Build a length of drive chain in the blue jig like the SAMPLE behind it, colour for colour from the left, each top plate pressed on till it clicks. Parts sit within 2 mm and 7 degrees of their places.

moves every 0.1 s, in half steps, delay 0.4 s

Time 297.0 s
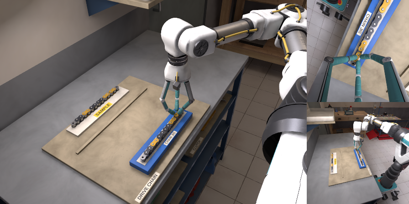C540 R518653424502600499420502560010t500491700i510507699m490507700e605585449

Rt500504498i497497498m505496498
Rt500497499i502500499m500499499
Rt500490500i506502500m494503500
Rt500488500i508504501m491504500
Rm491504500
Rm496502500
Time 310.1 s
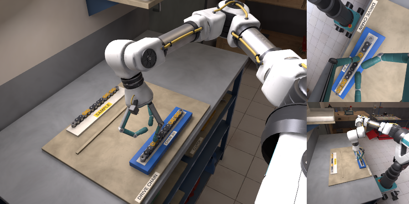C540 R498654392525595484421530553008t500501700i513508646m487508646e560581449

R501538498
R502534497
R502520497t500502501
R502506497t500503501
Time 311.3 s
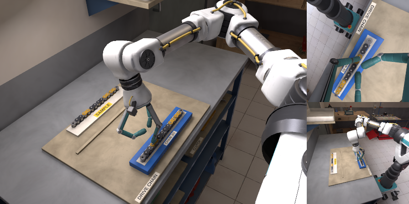C540 R496653390525595484421530553009t500502701i513508646m487508646e558580448

R499524494
R502526497
R502532497e503514502
R501538498e503514502
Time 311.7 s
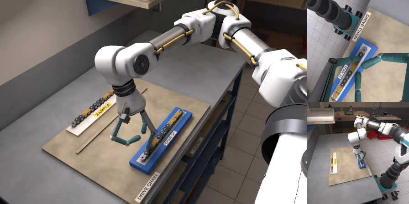C540 R492654384525595484421530553008t500500700i513508646m487508646e551580446

R501538498
R502534497t500502501
R502520497t500503501
R502504497t500504501
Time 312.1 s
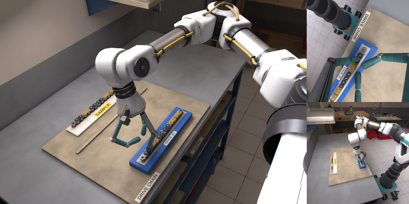C540 R492655384524596484421529553008t500499699i513508646m487508646e551581446

R502490497t500504501
R502476497t500503502
R502476497
R502478497t500500501
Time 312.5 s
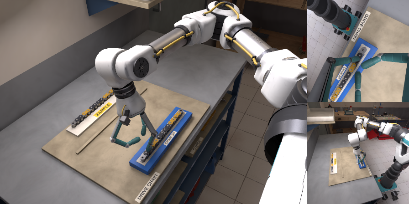C540 R492655384525596484421530553008t500499698i513508646m487508646e550581446

Rt500498500
Rt500498499
hold
hold
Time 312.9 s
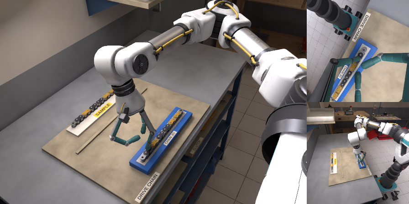C540 R492653384525595484421530553009t500502700i513508646m487508646e551580446

R500480493
R493460485
R478434465
R462416442
R448416420
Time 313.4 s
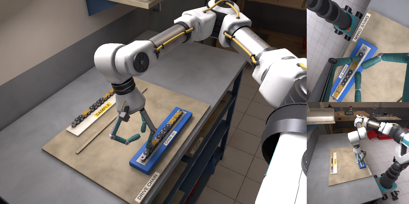C540 R492651384525596484421530553008t500500700i513508646m487508646e551579446

R443426410e419450452
R449448416e427464454
R461466434e446478465
R477482460e469494481
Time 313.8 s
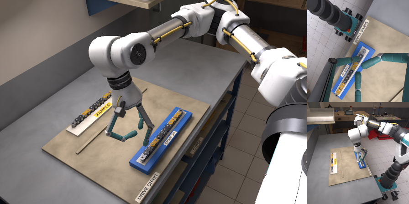C540 R490643380524596484421529553008t500500700i513508646m487508646e547575444

R488492479e485496490
Re498498499
hold
hold
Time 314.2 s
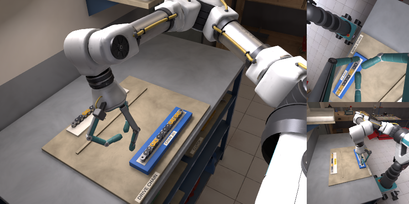C540 R481634368525596484421530553008t500500700i513508646m487508646e535568436

hold
Rt500499500i501500500
Rt500486505i506503515m494503515
R502498497t500455508i525515540m475514540
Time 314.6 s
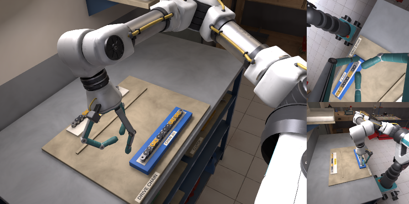C540 R480633365525596484421530553008t500500700i513508646m487508646e533567435

Rt500432505i552530550m448530550
Rt500429497i561535535m439535535
Rt500447491i542524513
Rt500472493i519511501m481511501
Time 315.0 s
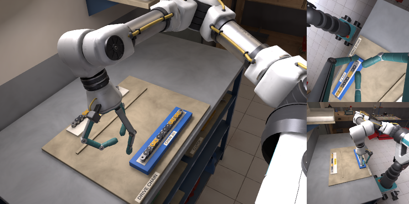C540 R480633365525596484421530553019t500491703i517509655m483510655e533567435

hold
hold
hold
hold
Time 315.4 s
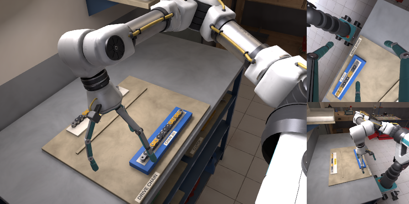C540 R480633365525596484421530553173t500409701i581546699m419547700e533567435

hold
hold
hold
hold
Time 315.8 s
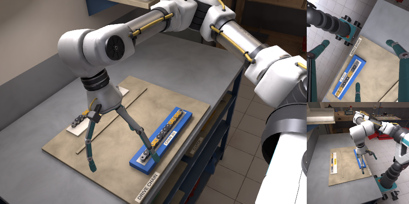C540 R480633365525596484421530553175t500403699i584548699m417548699e533567435

hold
hold
hold
hold
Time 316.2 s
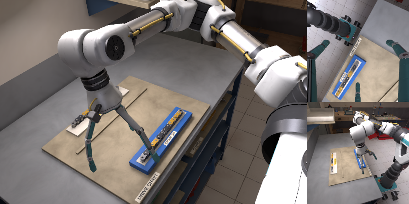C540 R480633365525596484421530553175t500403699i584548699m417548699e533567435

done
